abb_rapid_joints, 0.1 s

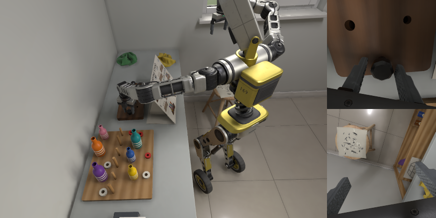R joints 118 41 -104 80 -70 98 -142, 498 -239 362, 0 0 -100, 0 100 0, 110. L joints 77 74 -104 70 -85 64 -51, 401 547 58, 0 1 -100, -73 -69 0, 46. Torso joints 415. Base. Camera -506 743 1003, 62 -31 -73, -49 -87 -5
T_ROB_R: MoveAbsJ [117.7,40.5,-104.3,80.3,-70.2,97.6,-141.5], vmax, fine, tool0;
T_ROB_R: g_MoveTo 110.0;
T_ROB_L: MoveAbsJ [76.7,74.4,-103.8,70.4,-84.6,63.9,-51.3], vmax, fine, tool0;
T_ROB_L: g_MoveTo 46.3;
Set_torso [415.1];
Set_base [0.0,0.0,0.0];

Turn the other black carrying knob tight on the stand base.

T_ROB_L: MoveAbsJ [76.0,74.3,-102.8,70.1,-84.7,64.3,-24.4], vmax, fine, tool0;
